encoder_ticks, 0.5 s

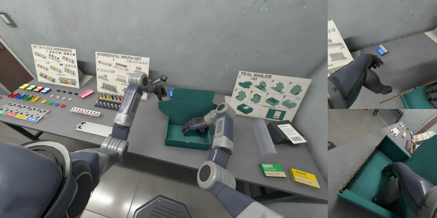R joints -26 45 39 53 10 -99 -101, 519 -29 16, 1 1 -100, -18 98 1, 80, tips 16 -1 124, 21 94 125, 6 93 124, -12 94 122, -27 94 107. L joints 19 41 -18 79 26 -81 23, 620 182 151, -1 -42 -91, -98 -17 8, 76, tips 15 -1 125, 21 -92 125, 4 -92 125, -12 -92 122, -28 -94 107. Torso joints 581. Base. Camera 105 24 661, 64 20 -74, 30 -96 0
1749,2560,2493,2655,2164,918,895,80,16,-1,124,21,94,125,6,93,124,-12,94,122,-27,94,107,2260,2517,1841,2948,2344,1125,2308,76,15,-1,125,21,-92,125,4,-92,125,-12,-92,122,-28,-94,107,581,0,0,2048

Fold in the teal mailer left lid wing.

1754,2556,2494,2632,2159,937,888,78,15,0,124,21,93,125,4,94,125,-12,94,122,-27,95,107,2259,2500,1844,2919,2348,1152,2296,76,15,-2,125,21,-91,125,4,-92,125,-12,-92,122,-28,-94,108,580,0,0,2048
